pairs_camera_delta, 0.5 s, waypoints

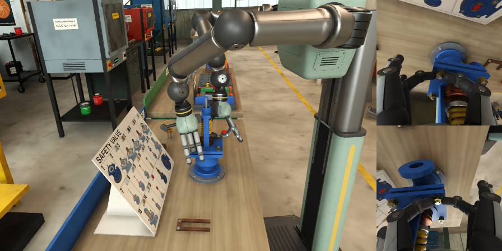R 124 49 1153, 0 99 15, 99 2 -13, 11, tips 0 -18 129, 23 82 144, 0 11 131, -23 84 143. L 21 87 1078, 24 88 40, -5 -40 91, 12, tips 0 17 129, 23 -78 146, 0 -13 131, -23 -78 145. Base. Camera 1434, -4 -91 -40

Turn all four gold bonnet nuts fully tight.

R: position x=+0 y=+0 z=+0 rotation rx=+0.2 ry=+8.1 rz=+3.3 grip=-11 thumb thumb_x=+0 thumb_y=+21 thumb_z=-15 index index_x=+0 index_y=+0 index_z=+0 middle middle_x=+0 middle_y=-32 middle_z=-29 ring ring_x=+0 ring_y=+4 ring_z=-3 | L: position x=+0 y=+0 z=+0 rotation rx=+0.1 ry=+0.0 rz=-0.1 grip=-12 thumb thumb_x=+0 thumb_y=-21 thumb_z=-16 index index_x=+0 index_y=-1 index_z=+0 middle middle_x=+0 middle_y=+33 middle_z=-30 ring ring_x=+0 ring_y=+0 ring_z=+0 | base forward=+0 left=+0 turn_left=+0.0
